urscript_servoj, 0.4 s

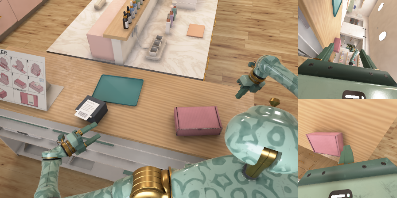R joints 87 37 -74 75 125 -103 58, 588 -197 161, 1 31 -95, 17 -94 -31, 0. L joints -17 68 7 76 -31 81 133, 426 478 131, 64 -76 -5, 4 -3 100, 81. Torso joints 299. Base. Camera -132 233 1007, 64 0 -76, -1 -100 -2
servoj([1.5270, 0.6457, -1.2953, 1.3037, 2.1886, -1.7902, 1.0130]) # right
rq_move(255) # right
servoj([-0.2988, 1.1914, 0.1203, 1.3209, -0.5454, 1.4082, 2.3239]) # left
rq_move(68) # left
set_torso([0.299])
set_base([0.000, 0.000, 0.0000])

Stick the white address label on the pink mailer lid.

servoj([1.5265, 0.6451, -1.2952, 1.3017, 2.1885, -1.7903, 1.0116]) # right
servoj([-0.2952, 1.1904, 0.1167, 1.3195, -0.5461, 1.4074, 2.3239]) # left
set_base([-0.003, 0.033, -0.0277])
